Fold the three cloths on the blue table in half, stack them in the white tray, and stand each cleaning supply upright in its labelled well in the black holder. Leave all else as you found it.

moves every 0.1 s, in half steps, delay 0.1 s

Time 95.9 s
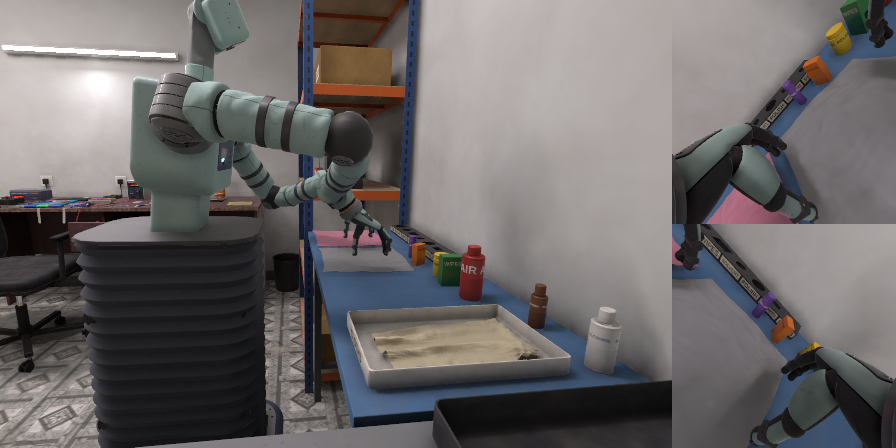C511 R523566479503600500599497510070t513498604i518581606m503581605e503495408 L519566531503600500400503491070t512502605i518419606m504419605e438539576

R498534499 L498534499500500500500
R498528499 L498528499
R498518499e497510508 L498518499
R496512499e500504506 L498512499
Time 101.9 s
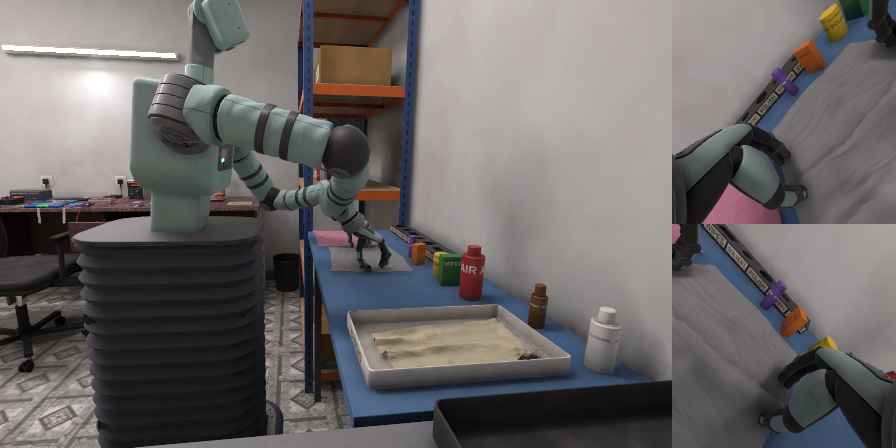C511 R525572480502600501599498510042t513512605i518567605m504567605e502498409 L520572531501600500400501491038t512486604i517435605m504435605e438540575

Ri500501500 L498498499
hold
Rt500499500i500501500 Lt500502500i500499500m500499500
R499498497499500502500t500497500i500503500m500502500 L501498498i500498500
R501498498t500498500i500501500 L503498499i500499500
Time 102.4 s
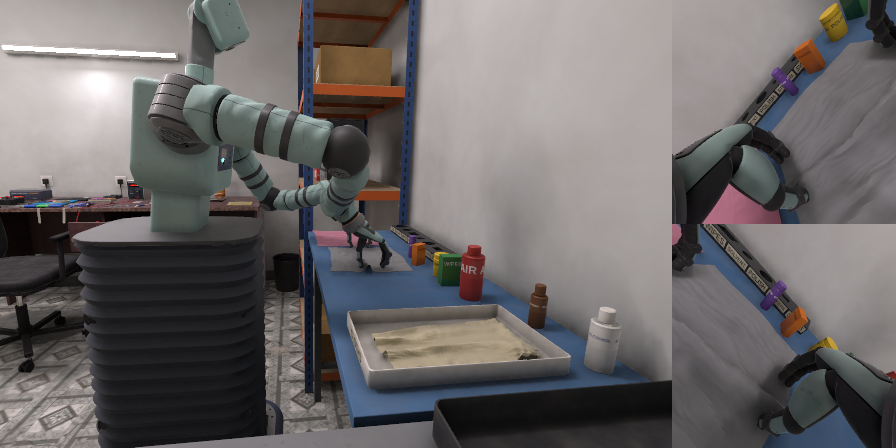C511 R525572480502600501599498510046t513510605i518569605m504569605e502498409 L520572531501600500400501491042t512488604i517433605m504433605e438540575

Rt500496500i500504500m500504500 L502498501t500502500i500498500m500498500
R500500500 L500500500m500498500
R498504499 L500502500
R498506499 L499504497
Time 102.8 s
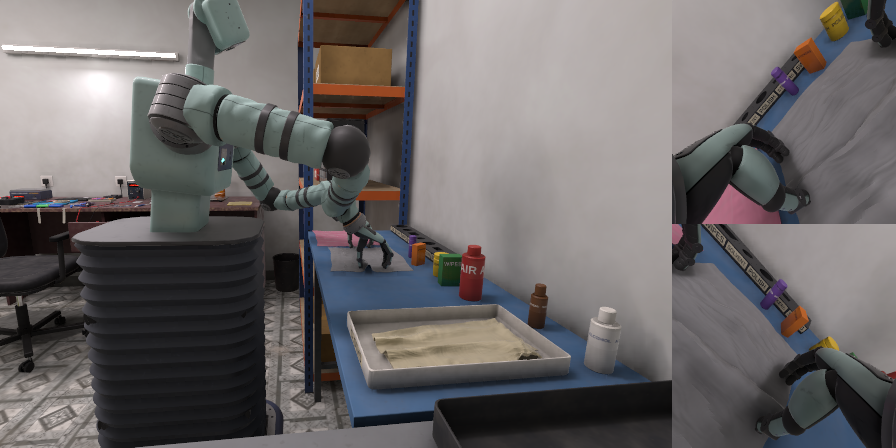C511 R525573480501600500600499510053t513507605i518572605m503572605e502498409 L521573531501600500400501491046t512490604i517431605m504431605e438540575

R499508497 L499508497
R499510497 L498512499
R498508499 L498508499
hold
